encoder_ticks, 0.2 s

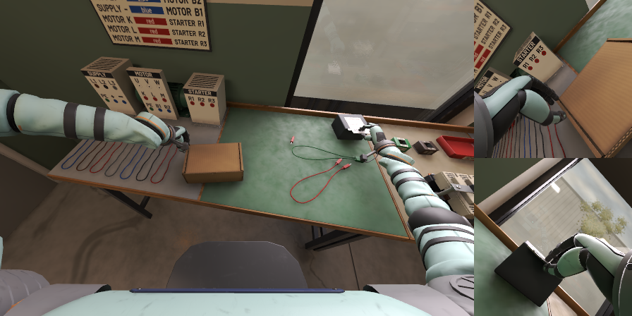R joints 29 47 -9 41 -19 26 53, 621 -565 929, 76 -3 -65, 65 -3 76, 3, tips 13 32 104, 18 48 105, 3 49 105. L joints 94 68 -107 120 58 -59 108, 481 192 991, 3 -2 -100, -100 9 -3, 24, tips 13 -21 105, 17 -58 105, 3 -58 105. Torso joints 314. Base. Head 0 50. Camera 99 -1 1435, 59 0 -80, 0 -100 0
2377,2587,1947,2514,1836,2345,2646,3,13,32,104,18,48,105,3,49,105,3121,2818,832,3419,2706,1375,3280,24,13,-21,105,17,-58,105,3,-58,105,314,0,0,2048,2049,2618

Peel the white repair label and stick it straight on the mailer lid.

2381,2586,1944,2507,1835,2348,2646,0,14,39,102,18,44,104,4,44,105,3121,2817,832,3418,2707,1376,3279,24,13,-20,105,17,-58,105,3,-58,105,314,0,0,2048,2049,2618
